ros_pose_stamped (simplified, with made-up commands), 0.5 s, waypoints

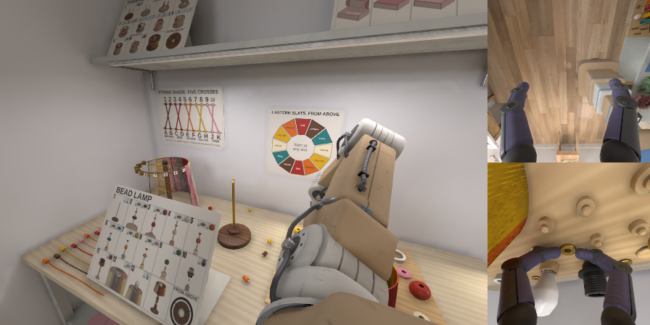R -33 -746 11, -19 -32 -93, 86 -51 0, 20, tips 0 -20 130, 0 17 129. L 434 362 254, 0 0 -100, 0 -100 0, 126, tips 0 75 146, 0 -74 147. Base. Head -69 19. Camera 59 -88 550, 34 -88 -33, -93 -36 0
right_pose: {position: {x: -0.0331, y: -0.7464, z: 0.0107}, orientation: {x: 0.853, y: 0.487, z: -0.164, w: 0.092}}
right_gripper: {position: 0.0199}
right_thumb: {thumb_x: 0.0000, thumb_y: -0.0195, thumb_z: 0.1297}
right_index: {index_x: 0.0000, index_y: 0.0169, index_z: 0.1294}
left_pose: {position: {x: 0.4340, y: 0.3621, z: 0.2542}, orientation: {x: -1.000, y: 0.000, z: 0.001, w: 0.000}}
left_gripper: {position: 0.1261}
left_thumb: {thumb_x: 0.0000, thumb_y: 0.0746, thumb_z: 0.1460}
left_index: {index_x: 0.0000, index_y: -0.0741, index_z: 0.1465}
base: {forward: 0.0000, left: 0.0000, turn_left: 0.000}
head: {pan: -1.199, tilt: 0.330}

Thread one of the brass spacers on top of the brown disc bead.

right_pose: {position: {x: 0.0050, y: -0.7445, z: 0.0901}, orientation: {x: 0.809, y: 0.557, z: -0.156, w: 0.105}}
right_gripper: {position: 0.0049}
right_thumb: {thumb_x: 0.0000, thumb_y: -0.0155, thumb_z: 0.1289}
right_index: {index_x: 0.0000, index_y: 0.0109, index_z: 0.1266}
left_pose: {position: {x: 0.4338, y: 0.3625, z: 0.2543}, orientation: {x: -1.000, y: 0.000, z: 0.002, w: 0.001}}
head: {pan: -1.200, tilt: 0.333}
